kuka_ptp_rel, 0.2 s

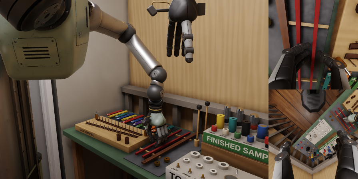R joints 132 18 -104 117 -71 35 100, 410 -33 466, 0 0 -100, 0 100 0, 126, tips 0 -75 145, 23 74 147, 0 74 147, -23 74 147. L joints 70 59 -117 104 -48 -20 83, 381 336 27, 0 -1 -100, -68 74 0, 18, tips 0 19 145, 23 -17 147, 0 -17 147, -23 -17 147. Torso joints 912. Base. Camera 251 -706 531, 3 97 -24, 100 -4 -3

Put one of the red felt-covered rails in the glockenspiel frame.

L: GRIP(9.2)
L: SET_thumb({thumb_x 0.0, thumb_y -5.1, thumb_z 0.1})
L: SET_index({index_x 0.0, index_y 5.3, index_z 0.0})
L: SET_middle({middle_x 0.0, middle_y 5.3, middle_z 0.0})
L: SET_ring({ring_x 0.0, ring_y 4.4, ring_z -0.1})
